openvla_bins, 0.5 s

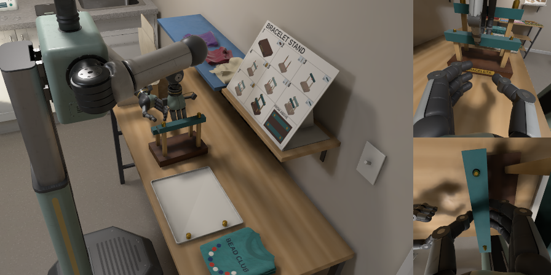R -134 -65 1676, -1 82 58, 44 52 -73, 24, tips 0 -23 144, 23 19 146, 0 19 146, -23 19 146. L -220 -95 1776, 55 70 -45, -82 33 -47, 36, tips 0 28 144, 23 -26 147, 0 -26 146, -23 -26 146. Base. Camera 1113, 3 -79 -61

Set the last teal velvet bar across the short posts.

128 130 130 128 128 128 18 128 118 133 128 135 131 128 135 131 128 134 130 128 128 128 128 128 128 73 128 128 128 128 128 128 128 128 128 128 128 128 128 128 128
